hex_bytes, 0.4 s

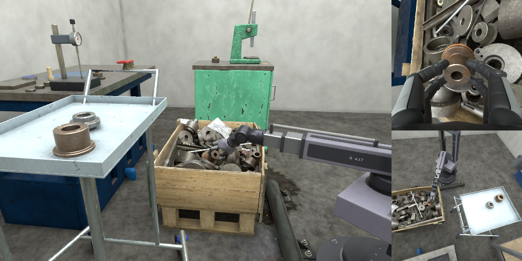R 105 631 1254, -50 70 51, 81 59 -1, 30, tips 20 -21 145, 18 24 146, -18 27 146, -18 -26 146. Camera 868, 0 36 93, 100 1 0

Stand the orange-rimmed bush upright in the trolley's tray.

89B71F7267F67FA7F7E13800800800800800800800800800800800800
